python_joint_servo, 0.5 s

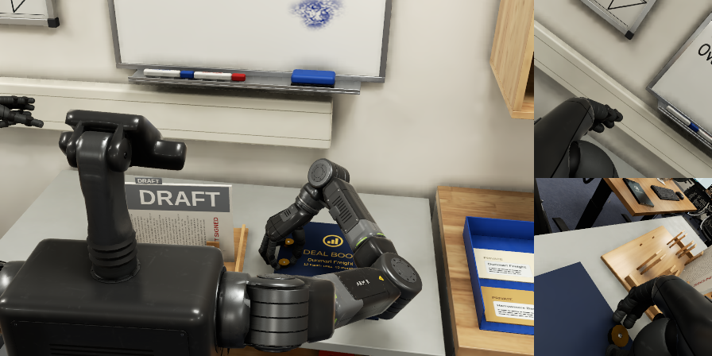R joints 60 39 -45 79 98 -100 -77, 470 -210 928, -1 0 -100, -37 93 1, 26, tips 15 27 124, 24 67 125, 6 68 125, -10 40 66, -21 39 59. L joints 45 46 11 107 66 -77 75, 527 341 1251, 50 -81 -30, -85 -52 -1, 96, tips 15 12 123, 21 -106 124, 4 -106 125, -13 -107 122, -28 -104 102. Torso joints 302. Base. Camera -687 -277 1823, 86 8 -50, 9 -100 -1
right.servo_j([1.040, 0.675, -0.794, 1.375, 1.712, -1.740, -1.342])
right.gripper.move(0.026)
right.move_thumb(0.015, 0.027, 0.124)
right.move_index(0.024, 0.067, 0.125)
right.move_middle(0.006, 0.068, 0.125)
right.move_ring(-0.010, 0.040, 0.066)
right.move_little(-0.021, 0.039, 0.059)
left.servo_j([0.793, 0.798, 0.191, 1.876, 1.143, -1.339, 1.301])
left.gripper.move(0.096)
left.move_thumb(0.015, 0.012, 0.123)
left.move_index(0.021, -0.106, 0.124)
left.move_middle(0.004, -0.106, 0.125)
left.move_ring(-0.013, -0.107, 0.122)
left.move_little(-0.028, -0.104, 0.102)
torso.move(0.302)
base.move(0.000, 0.000, 0.000)

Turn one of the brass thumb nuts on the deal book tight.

right.servo_j([1.036, 0.679, -0.791, 1.386, 1.705, -1.724, -1.321])
right.gripper.move(0.004)
right.move_thumb(0.016, 0.039, 0.122)
right.move_index(0.023, 0.062, 0.124)
right.move_middle(0.006, 0.064, 0.124)
right.move_ring(-0.010, 0.040, 0.061)
right.move_little(-0.020, 0.040, 0.055)
